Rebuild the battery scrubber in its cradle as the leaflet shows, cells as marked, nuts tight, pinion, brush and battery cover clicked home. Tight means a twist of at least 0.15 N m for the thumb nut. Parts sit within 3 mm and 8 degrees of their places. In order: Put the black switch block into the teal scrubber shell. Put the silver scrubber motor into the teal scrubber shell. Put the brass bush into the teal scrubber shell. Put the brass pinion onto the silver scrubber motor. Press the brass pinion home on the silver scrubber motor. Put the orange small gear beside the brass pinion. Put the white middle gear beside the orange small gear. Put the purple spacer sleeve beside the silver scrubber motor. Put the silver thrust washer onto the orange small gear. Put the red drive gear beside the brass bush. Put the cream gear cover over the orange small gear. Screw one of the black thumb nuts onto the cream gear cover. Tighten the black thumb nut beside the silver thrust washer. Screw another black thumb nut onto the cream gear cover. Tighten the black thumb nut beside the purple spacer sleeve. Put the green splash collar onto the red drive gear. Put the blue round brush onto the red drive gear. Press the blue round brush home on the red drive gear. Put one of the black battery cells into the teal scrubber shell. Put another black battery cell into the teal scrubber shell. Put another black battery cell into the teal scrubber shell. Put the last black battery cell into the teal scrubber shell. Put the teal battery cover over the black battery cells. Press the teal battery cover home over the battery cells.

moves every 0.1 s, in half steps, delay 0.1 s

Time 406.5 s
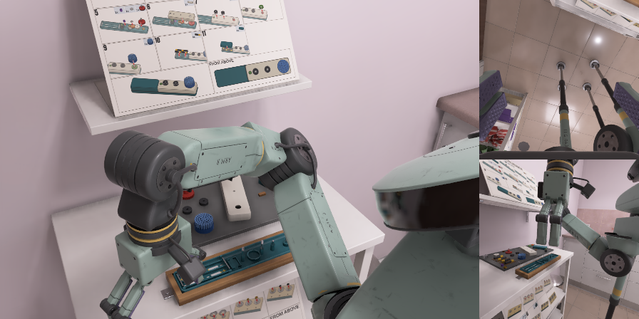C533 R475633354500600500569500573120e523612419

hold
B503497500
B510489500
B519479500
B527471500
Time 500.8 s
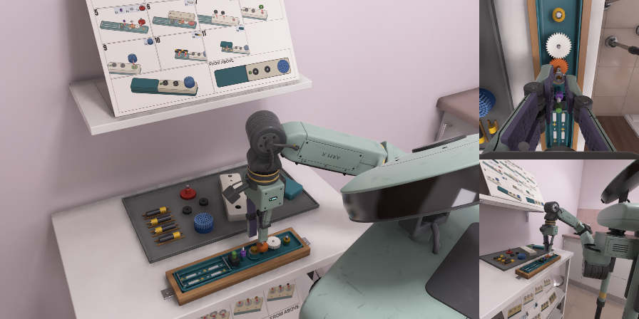C533 R515666429500600500545500411013e599638433

hold
hold
R502508501
R502514501
R502516501
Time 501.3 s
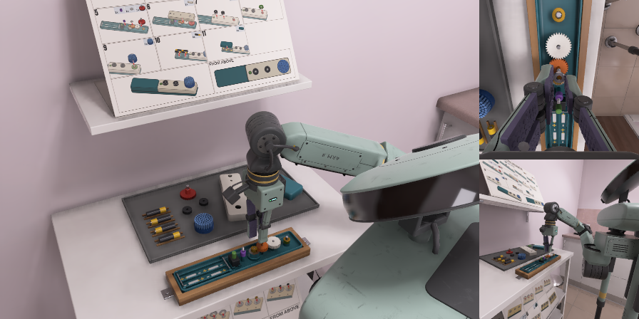C533 R515666429500600500545500411013e599639433

R500514500
R500520500
R500524500
R500520500
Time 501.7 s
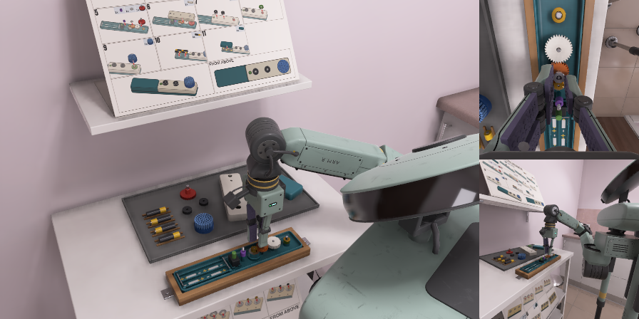C533 R515670429500600500545500411013e599641434

R500512500
hold
hold
R500502500500500500538
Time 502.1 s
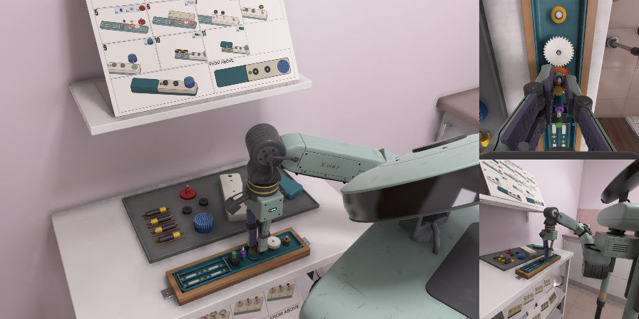C533 R515673429500600500545500411013e600642434

hold
hold
hold
hold
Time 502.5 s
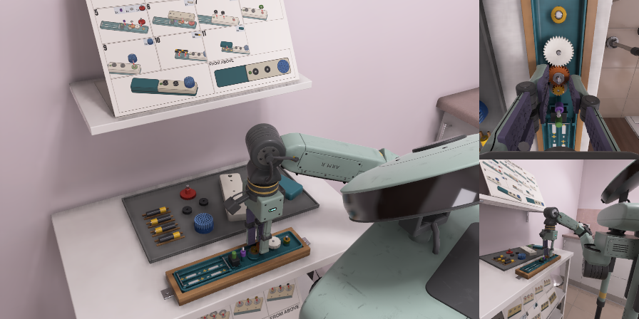C533 R515673429500600500545500411029e600642434

hold
hold
hold
R500494500
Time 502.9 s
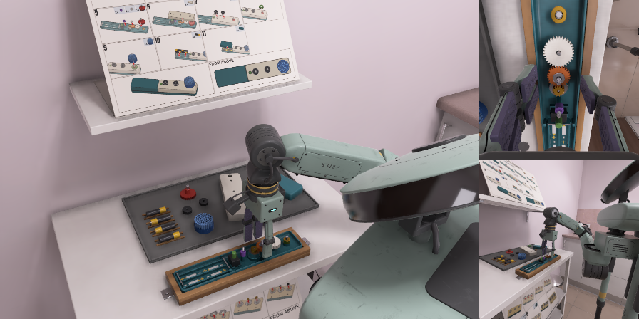C533 R515673429500600500545500411051e600642434

R500484500
R488476508500500506500
R466474521501504514500
R446478543505504525500
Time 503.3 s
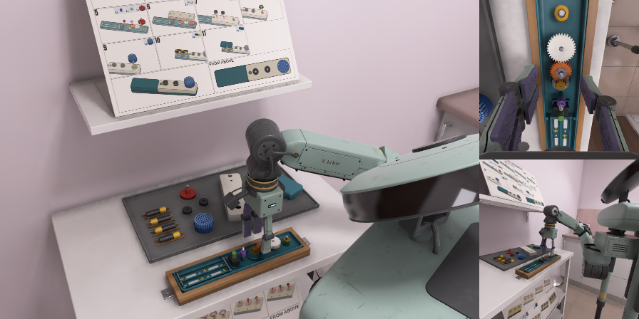C533 R513669430497600500545501411051e599641434

R438486568509498532500
R431492591514496536500e493540523
R425498607518498540500
R422504615521500542500
